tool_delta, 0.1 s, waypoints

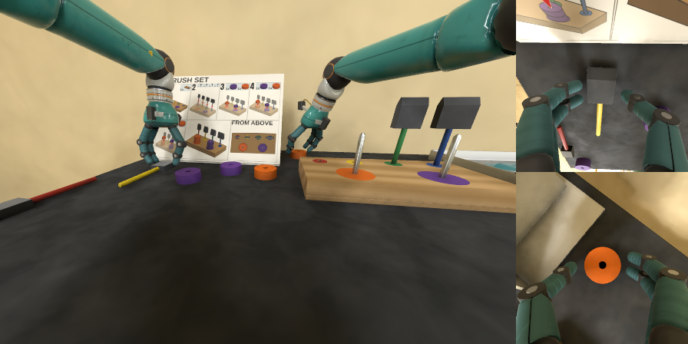R 141 124 578, -25 89 39, 83 0 55, 72, tips 0 -45 146, 12 44 147, -12 44 147. L -261 130 461, -5 99 -15, 98 2 -18, 55, tips 0 36 146, 12 -36 147, -12 -35 146. Base. Head 0 20. Camera 158, 0 34 94, 100 0 0

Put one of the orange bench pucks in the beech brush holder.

R500500500500500500499t500500500i500500500m500501500 L500500502501501501499t500500500i500500500m500500500 B500500500 E501501
